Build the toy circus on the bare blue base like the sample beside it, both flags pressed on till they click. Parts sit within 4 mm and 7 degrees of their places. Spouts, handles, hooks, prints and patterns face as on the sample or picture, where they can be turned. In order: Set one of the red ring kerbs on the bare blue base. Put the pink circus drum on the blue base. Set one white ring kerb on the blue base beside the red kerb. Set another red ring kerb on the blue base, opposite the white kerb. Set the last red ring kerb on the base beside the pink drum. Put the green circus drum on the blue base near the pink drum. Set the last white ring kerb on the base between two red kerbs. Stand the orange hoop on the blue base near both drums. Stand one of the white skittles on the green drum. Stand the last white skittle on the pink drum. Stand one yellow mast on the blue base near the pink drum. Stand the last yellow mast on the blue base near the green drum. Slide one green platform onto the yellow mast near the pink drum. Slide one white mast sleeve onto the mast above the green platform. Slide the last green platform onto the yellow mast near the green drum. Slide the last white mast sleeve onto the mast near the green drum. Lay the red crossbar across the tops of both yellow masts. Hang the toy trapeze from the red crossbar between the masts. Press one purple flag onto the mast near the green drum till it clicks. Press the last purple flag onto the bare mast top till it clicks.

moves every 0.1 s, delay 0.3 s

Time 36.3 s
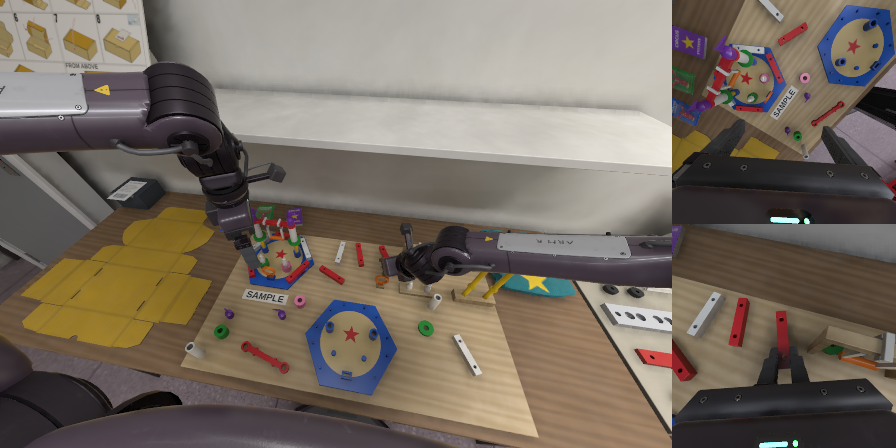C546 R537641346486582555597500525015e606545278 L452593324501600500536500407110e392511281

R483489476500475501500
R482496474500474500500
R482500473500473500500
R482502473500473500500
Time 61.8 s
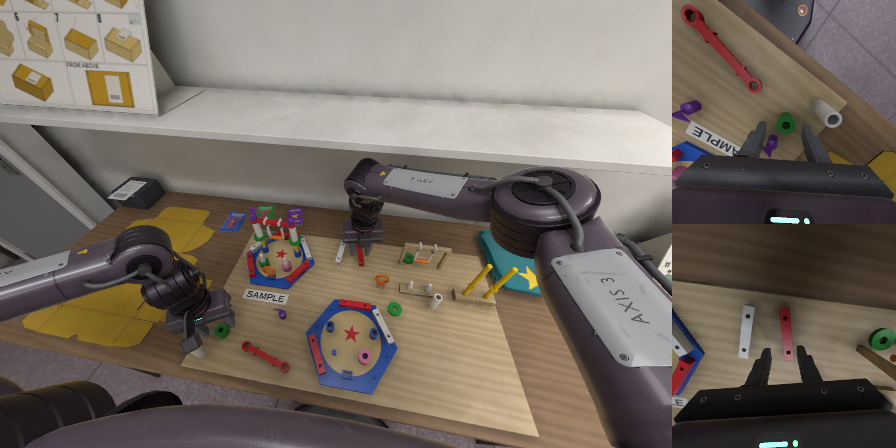C546 R517642355500600500600500506036e560546300 L425643297500600500407500464050e369553255

hold
hold
hold
L502498499
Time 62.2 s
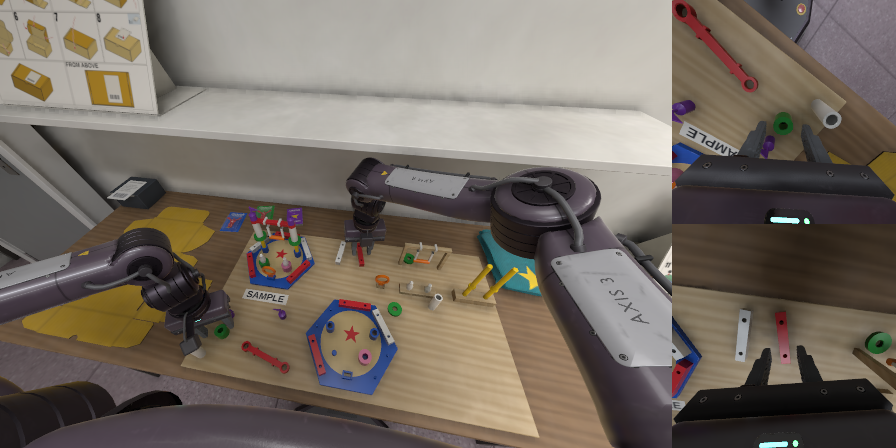C546 R517642355500600500600500506036e560546299 L425643297500600500407500464050e369553255

hold
L502499499
hold
hold
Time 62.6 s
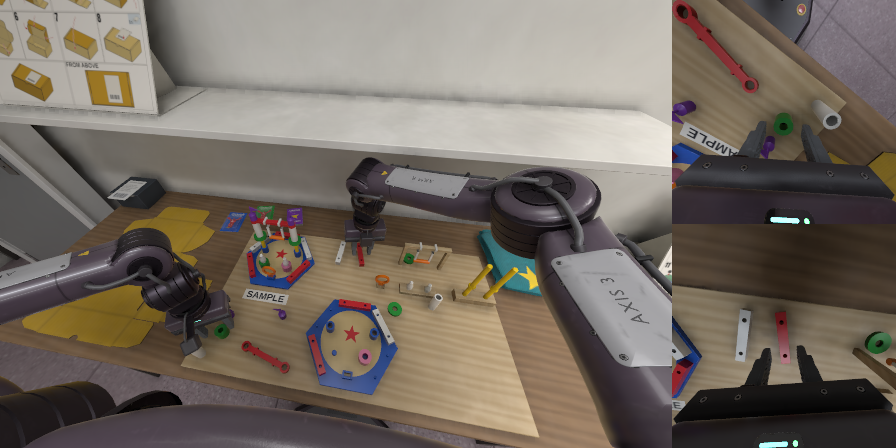C546 R517642355500600500600500506036e560546299 L425643297500600500407500464050e369553255

R501508498
R501515498500499500464
R501517499
R501514499
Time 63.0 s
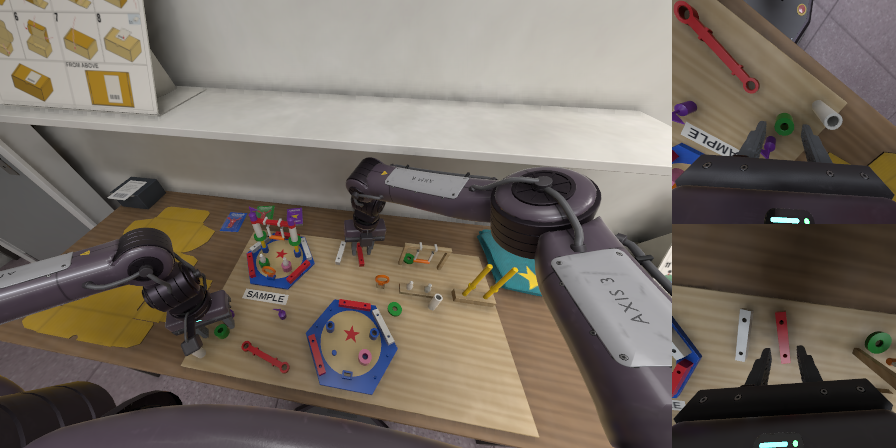C546 R517643355500600500600500506036e560547300 L425643297500600500407500464050e369553255

R501508498
hold
hold
hold
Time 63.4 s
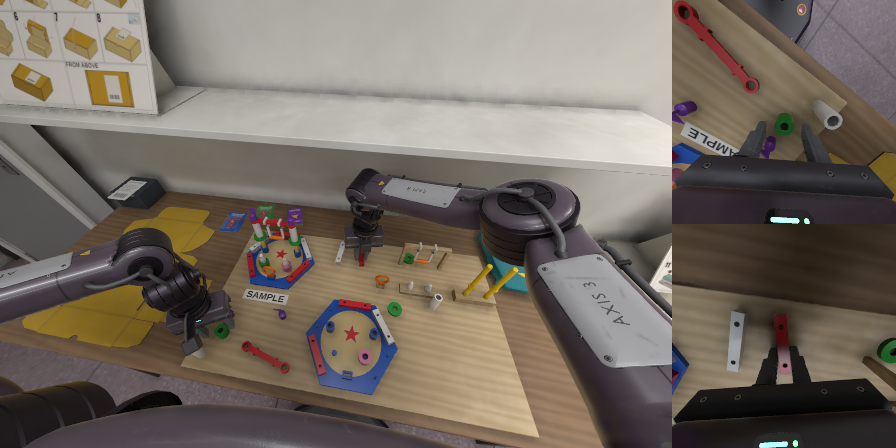C546 R517649355500600500600500507015e559550300 L425643297500600500407500464050e369553255

R500496498500499500500
R500490495500497500500
R497486488500491500500
R494486480500484500500e509484499
R493488473500478500500e509484498
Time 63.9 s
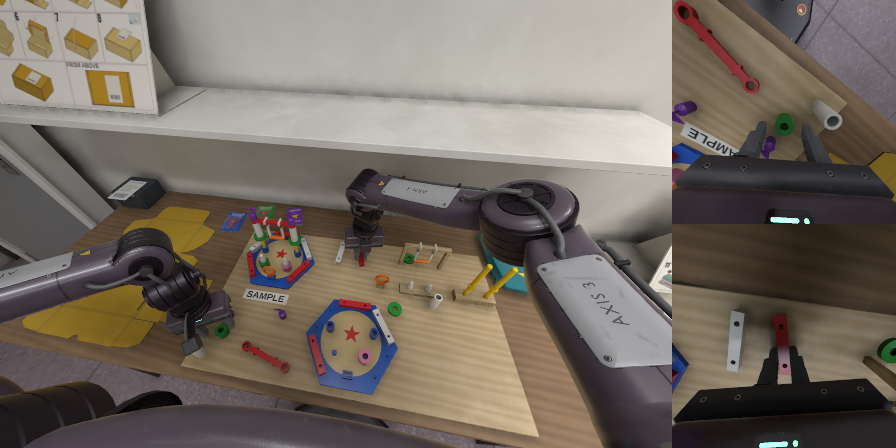C546 R517648354500600500600500508015e560549300 L425643297500600500407500464050e369553255

R491491469500474500500e507486498
R490493468500472500500e505487498
R491494468500472500500e503488498
R492495468499472500500e502489498
